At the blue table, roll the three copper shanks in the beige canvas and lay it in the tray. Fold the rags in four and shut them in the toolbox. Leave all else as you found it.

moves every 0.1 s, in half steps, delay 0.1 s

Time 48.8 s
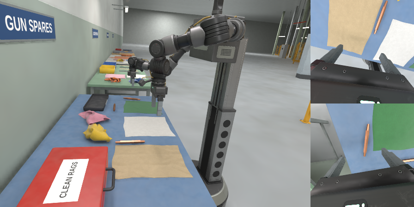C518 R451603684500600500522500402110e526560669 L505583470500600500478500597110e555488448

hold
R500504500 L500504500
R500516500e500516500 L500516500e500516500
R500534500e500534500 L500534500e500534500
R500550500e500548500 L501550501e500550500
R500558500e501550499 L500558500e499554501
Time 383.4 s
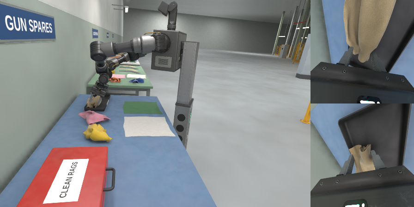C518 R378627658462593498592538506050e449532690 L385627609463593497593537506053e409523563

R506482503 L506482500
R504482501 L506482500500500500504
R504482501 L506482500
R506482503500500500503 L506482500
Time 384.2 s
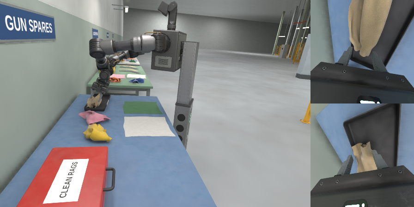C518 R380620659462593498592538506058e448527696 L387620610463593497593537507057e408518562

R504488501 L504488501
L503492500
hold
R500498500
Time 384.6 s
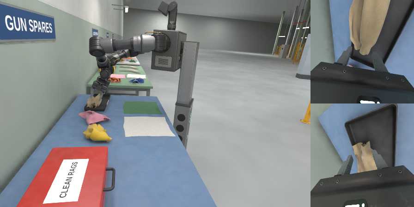C518 R381619659462593498592538506058e448526697 L387618610463593497593537507060e408517562

hold
hold
hold
hold
R505496513500498497500 L496500510500498497490
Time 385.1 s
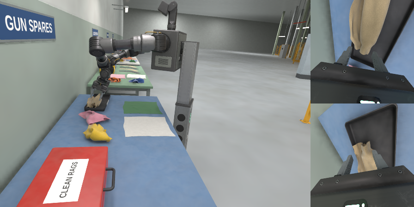C518 R381618659462593498592538506058e448526697 L387618610463593497593537507060e408517562

R509490525500496494496 L492500520501498493473
R515484542497494492500e498476545 L487502534501496487500
R522484552497494489495 L484504540501496484460
R528484555497494489500 L484504543501494482473
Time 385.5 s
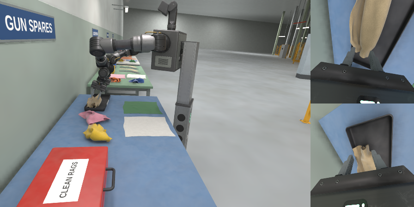C518 R384615667468595495594532509051e448522705 L385619616471596497595529509020e408517567

R532486553498492487497 L483504541502494483482
R536488546498494487500 L481506540502496483500
R539490543500496486497 L481508540502498483500
R548494540500498486500 L480510541501498484500
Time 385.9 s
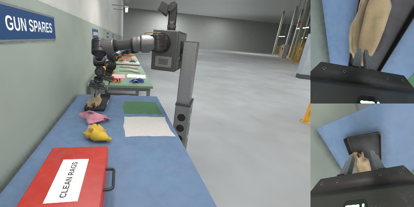C518 R390613675475597493596526512045e449519715 L381620623481598498598519512009e408519575

R552496541503498486500 L480514541503498486492
R555496538503498486500 L482518536503498486500
R555496536503498486496 L485520530503500486500
R559496531501498484500e511484535 L491526519503500489500
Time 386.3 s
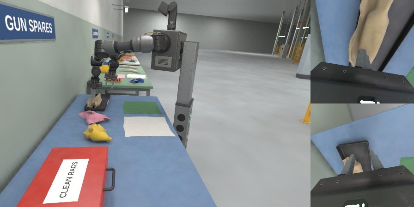C518 R400613683484599494598517514041e452517724 L378623630492600499599508513000e410523586

R559498528501498484500 L495534511503500491500
R549500522501500487500 L496534504
R536500512501500490500 L499528501500500497500
R519500507 L500516500
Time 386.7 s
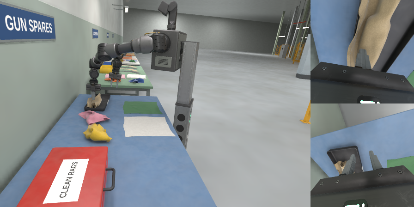C518 R410613687492600495599508514041e453515729 L377629632496600500599504513000e413528591

hold
R500500500501500499500
hold
hold
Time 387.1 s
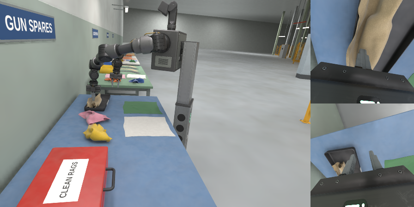C518 R411613687494600495599507514041e453515729 L377630632496600499599504513000e413528592

hold
L500502500
L500504500
hold
L500504500
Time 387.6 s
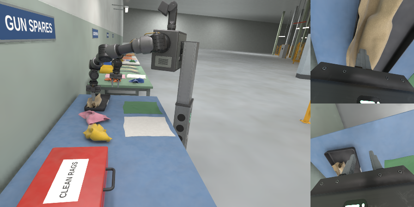C518 R411613688494600496599507514041e453515729 L377631632496600499599504513000e413529592

L500504500
L500504500
L500504500
L503504500
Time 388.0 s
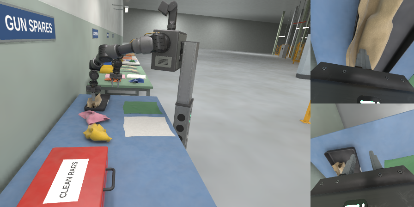C518 R411612688494600496599507514041e453515729 L377631632496600499599504513000e413529592

R500500500 L510504501
L517504502
L520504502
L520504502
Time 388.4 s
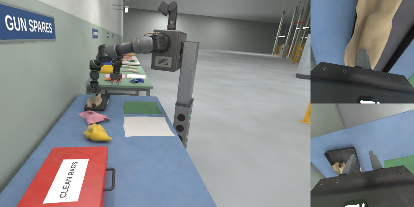C518 R411612688494600496599507514041e453515729 L379631632496600499599504513000e413529591

L520504502
L520504502
L520504502
L521504501
